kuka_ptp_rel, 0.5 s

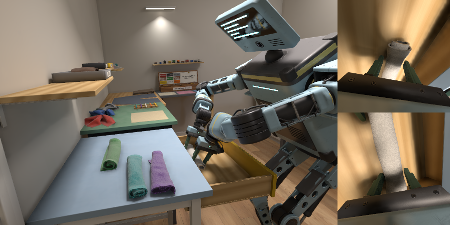R joints 99 59 -99 127 -143 63 -9, 454 -229 673, 41 10 -90, 91 0 42, 55. L joints 110 4 -110 100 44 -68 19, 455 -89 672, 41 -21 -89, 91 0 41, 55. Torso joints 310. Base. Camera 749 766 1162, -17 -95 -25, -98 19 -5

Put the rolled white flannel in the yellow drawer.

R: PTP_REL {A1 1.55, A2 -0.47, A3 0.47, A4 -1.09, A5 6.30, A6 0.73, A7 -2.74}
R: GRIP(71.2)
L: PTP_REL {A1 0.18, A2 0.70, A3 1.30, A4 -0.50, A5 4.14, A6 1.07, A7 -2.38}
L: GRIP(72.0)
